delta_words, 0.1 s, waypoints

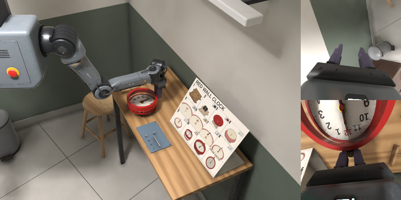R 41 1208 1365, 0 100 -2, -42 2 91, 21. L -842 1135 1476, -4 57 82, -18 80 -57, 50. Base. Camera 1279, 0 68 74, 100 0 0

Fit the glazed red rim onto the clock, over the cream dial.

R right 1 down 12 near 1 tipaway 1 close 21 L left 1 up 1 tipaway 0 B500500500
